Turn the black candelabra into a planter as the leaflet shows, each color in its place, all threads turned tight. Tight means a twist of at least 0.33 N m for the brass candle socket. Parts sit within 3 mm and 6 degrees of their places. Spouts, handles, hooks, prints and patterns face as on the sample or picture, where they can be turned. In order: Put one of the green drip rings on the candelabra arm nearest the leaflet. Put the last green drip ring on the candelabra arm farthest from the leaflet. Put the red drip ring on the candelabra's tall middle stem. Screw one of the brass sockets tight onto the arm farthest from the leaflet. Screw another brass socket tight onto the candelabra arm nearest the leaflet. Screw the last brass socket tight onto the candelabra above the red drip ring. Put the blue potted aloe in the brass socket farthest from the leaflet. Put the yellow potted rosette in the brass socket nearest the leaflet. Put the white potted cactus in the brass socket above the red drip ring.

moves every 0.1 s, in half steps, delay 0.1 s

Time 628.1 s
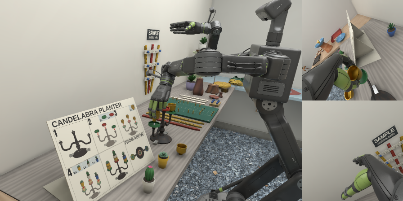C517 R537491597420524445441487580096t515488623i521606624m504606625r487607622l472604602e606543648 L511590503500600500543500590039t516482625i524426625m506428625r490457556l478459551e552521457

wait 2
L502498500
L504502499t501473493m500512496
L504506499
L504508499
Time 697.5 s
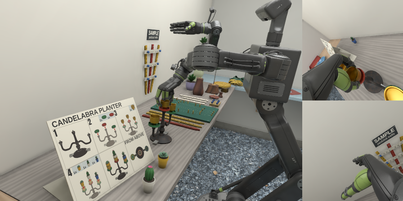C517 R537491598420524445441487580096t515488623i521606624m504606625r487607622l472604602e606543647 L523584528500600500593500536039t515484624i524430626m506430625r490460564l479461558e551517461

L504498499502612500500t503467491i497519495m500517494e542492409
L504500499502608500500t503463489i497521494m500519493r500500497l500500498
L506500499502594498500t503459486i496523492m499521491r500500497l500500498e531488449
L506500499500582498500t503456484i496525491m499522490l500500498
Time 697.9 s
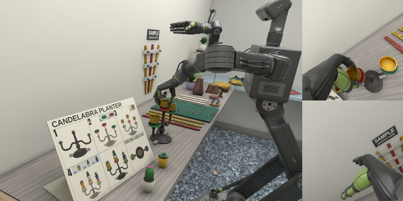C517 R537491597420524445441487580096t515488623i521606624m504606625r487607622l472604602e606543647 L523584529500600500591500458038t516484625i525431626m506430625r490460561l479461555e559515443

L506500499500576498500r500499498l500499498e513482483
L506500497502568498500m501522491r500499498l500499498
L506500497502562498500
L506500497500560498500
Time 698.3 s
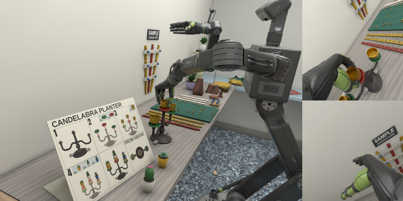C517 R537491598420524445441487580096t515488623i521606624m504606625r487607622l472604602e606543647 L524584529500600500553500415038t516483624i523430626m504430625r490460558l479460552e562512439

L505500495500564498500t502457484r499499499l500499499e493542503
L505500495500572498500
L505498495502576498500
L507498495500586498500t501458485i497526491r500498499l500499500
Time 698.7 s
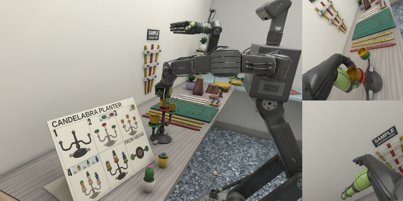C517 R537490598420524445441487580096t515488623i521606624m504606625r487607622l472604602e606543648 L523584529499600500509500400038t517483624i524430626m506430625r490459556l478459551e561518440

L505498493500600498500e465524564
L503498493500610498500
L503498493500614498500
L503496493499608496500e465506604
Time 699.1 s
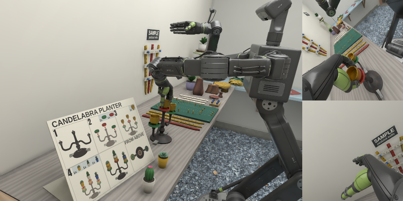C517 R537491598420524445441487580096t515488623i521606624m504606625r487607622l472604602e606543647 L524584528499600500443499418038t515483624i526430626m506429626r490457556l478458551e554524452

L501496494500598498500
L501496494498572498500
L500496492498534498500
L500496492498510498500
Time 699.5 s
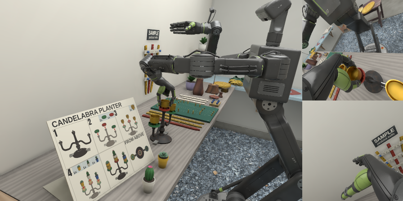C517 R537491598420524445441487580096t515488623i521606624m504606625r487607622l472604602e606543647 L524584528499600501404500472038t519483625i525430626m506430626r490457556l478458551e549525469

Lt497458485
hold
L500496492498508498500
L500496492498516498500t496458485
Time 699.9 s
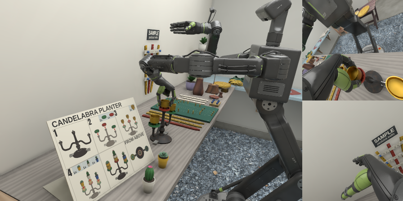C517 R538491598420524445441487580096t515488623i521606624m504606625r487607622l472604602e606543647 L524584528500600501403500476037t519483625i525430626m506430626r490457556l478458551e549525470

L500496492498518500500
hold
hold
Lt494458485
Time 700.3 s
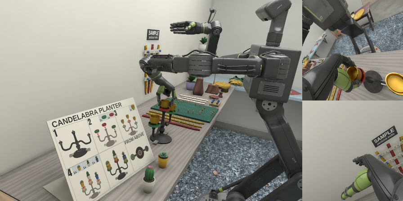C517 R538491598420524445441487580096t515488623i521606624m504606625r487607622l472604602e606543647 L524584528499600500401499484037t519483625i525430626m506430625r490457556l478458551e548525472

hold
L501496494500502498500t496477495i498514496m500512496
L499496496500498498500t501500500i500500501m500501500
L499496496498492498500t501502500i500498500m500498500e499496504
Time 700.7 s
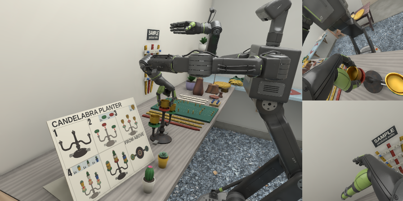C517 R538491598420524445441487580096t515488623i521606624m504606625r487607622l472604602e606543647 L524584528500600501401500484038t518483625i525430626m506430626r490457556l478458551e548525472

L502496498498486500500t501504500i500496500m500496500
L502498500498470500500t499508499i499490499m500491499r500501502l500501501
L504498499500446498500t497506500i499488499m501489499r500503503l501502505
L504498499500428498500t497503500i499491499m501492499r500502506l500501503e515500438
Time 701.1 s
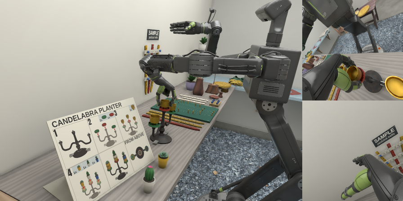C517 R537491598420524445441487580096t515488623i521606624m504606625r487607622l472604602e605543647 L524584528499600500404499471047t519487624i525424626m505425626r490457556l478458551e549525470

L504498499500418500500t497499500i499498500m501497500r500501504l501502505
L504496501500412500500t498498500i499502500l501501504
L504498501500410500500m500501500r500500502e529488425
L502498502500416500500t499494500i500505500m500505500r500500505l500500503
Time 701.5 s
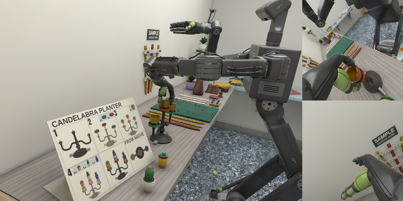C517 R537491597420524445441487580096t515488623i521606624m504606625r487607622l472604602e606543647 L524584528500600500436500423057t516490624i524417626m507417625r490459561l478461557e553525454

L502498502500426500500i500505500l500500502
L502498502500446500500i500505500m500505500
L502498502500474500500t500501500i500505500m500505500r500500501
Li500505500m500505500
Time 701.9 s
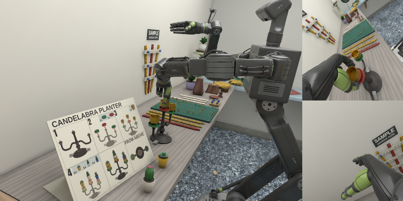C517 R537491597420524445441487580096t515488623i521606624m504606625r487607622l472604602e606543647 L524584528500600500484500401048t514486624i523422625m506422625r490460566l478461560e559521443

L502498502i500505500m500505500
Li500505500m500505500
Li500505500m500505500
Li500505500m500502500
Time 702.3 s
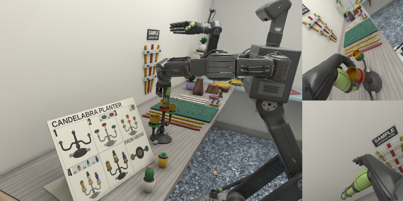C517 R537491597420524445441487580096t515488623i521606624m504606625r487607622l472604602e606543647 L524584529500600500487500401044t514487624i523428625m506428625r490460566l478461560e559521443

L502498498500518500500t501491499i500504499m500503499
L502498498500550500500t502473495i499511497m499511496r500500497l501500498
L504498497500574500500t503459488i498519494m499518492e470514557
L504496497502582500500t502457486i497522493m500521491r500500497l501500497
